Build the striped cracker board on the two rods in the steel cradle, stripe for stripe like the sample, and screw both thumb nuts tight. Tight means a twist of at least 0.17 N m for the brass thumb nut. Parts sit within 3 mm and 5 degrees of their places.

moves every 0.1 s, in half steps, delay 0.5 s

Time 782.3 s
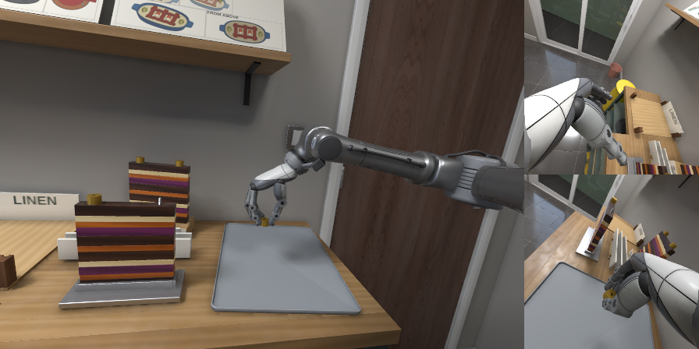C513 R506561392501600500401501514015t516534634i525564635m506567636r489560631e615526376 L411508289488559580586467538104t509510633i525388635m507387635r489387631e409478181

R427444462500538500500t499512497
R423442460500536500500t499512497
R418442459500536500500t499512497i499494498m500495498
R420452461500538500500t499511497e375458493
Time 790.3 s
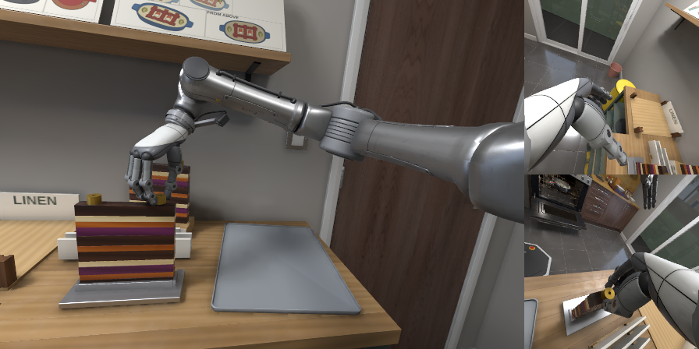C513 R454546371501600501429501430016t516534634i525567636m506565635r489563631e558505382 L411508289488559580587467537104t509510633i525388635m507387635r489387631e409479180

R500498494503612503500t501516495i497489496e453496493
R497498495501612501500t501515495i497490497m500497499
R496498496501614501500t501512496i498492497m500498499
R497498497503614500500t500505499i500496499m500499500
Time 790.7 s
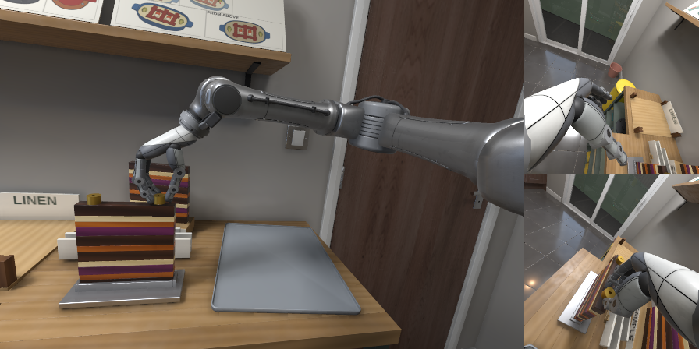C513 R454546370502600500400502501014t516535634i526567635m506564634r489561631e567501383 L410508289488559580586467537104t509510633i525388635m507387635r489387631e409479181

R496498496503612497500t500501500i501500500m500501500e392474462
R497496495503578497500t500501500i501501500r500501500e422464468
Rt500501500i500502500m500501500r500502500
R503498500501472499500t500500499i500502500
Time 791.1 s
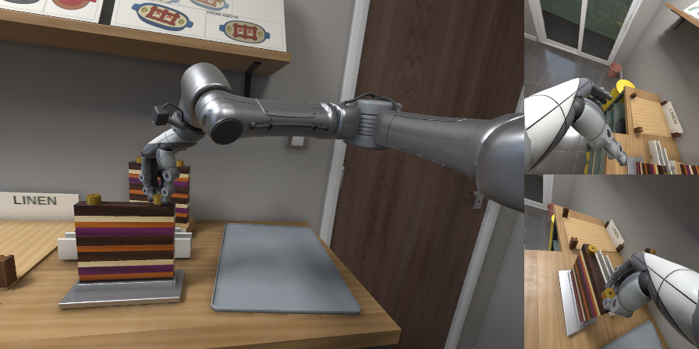C513 R454546370500600499424501564015t516534634i525566635m506564635r489561631e560501382 L411508290488559580586467538104t509510633i525388635m507387635r489387631e409478181

R503498500500420500500t500499499i500503500m500501499r500503500
R504498501499392501500t499495499i500506500m500507499r500507500
R507498501499386501500t499494500m501508500r500510500
R506498500499386501500t499496500i499504500r500510500
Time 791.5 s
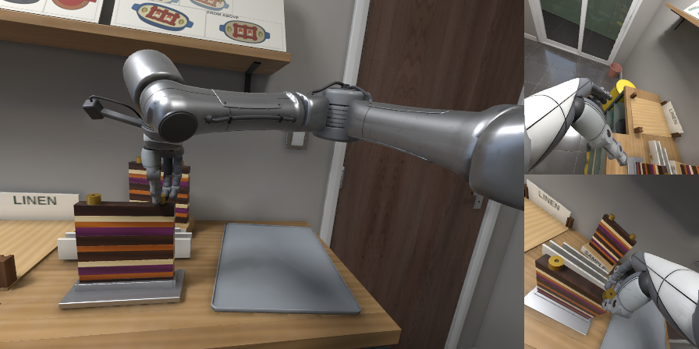C513 R454546370500600500485500599018t516532634i526567635m506566635r489561631e542497377 L410508289488559580586467538104t509510633i525388635m507387635r489387631e409478181

R504498501497386503500t500499501m500502501r500506500
R503496503497390503500
R503496503497394503500
R501496501497396503500
